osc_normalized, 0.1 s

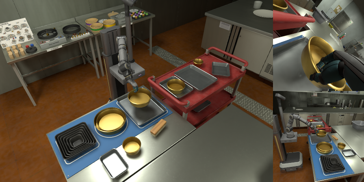R 535 -185 932, 11 0 -99, 99 1 11, 0, tips 14 29 106, 18 40 100, 4 39 95. Base. Camera 1553 -833 1990, -63 41 -66, 58 82 -5

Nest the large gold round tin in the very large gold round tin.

[-0.001, 0.006, 0.002, 0.000, 0.000, 0.000, 1.00, 0.000, 0.000, 0.000, 0.000, 0.000, 0.000, 0.000, 0.000, 0.000, 0.005, -0.022, 0.000]
